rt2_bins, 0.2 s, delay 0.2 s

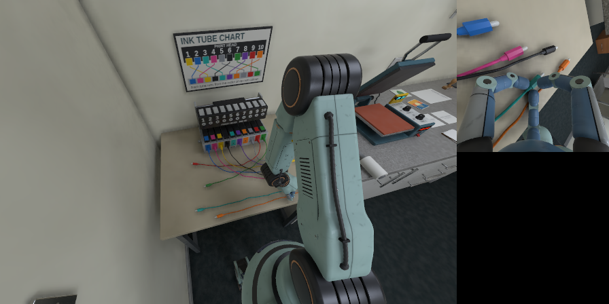R 288 -195 858, -1 -61 -79, -88 -37 30, 15, tips 0 -15 132, 14 8 133, -13 9 132. Base. Head -14 52. Camera 42 192 1556, 60 -15 -78, -25 -97 0

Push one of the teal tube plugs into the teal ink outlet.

0 128 128 128 128 128 128 255 128 131 129 125 127 128 130 127 128 128 128 128 128 128
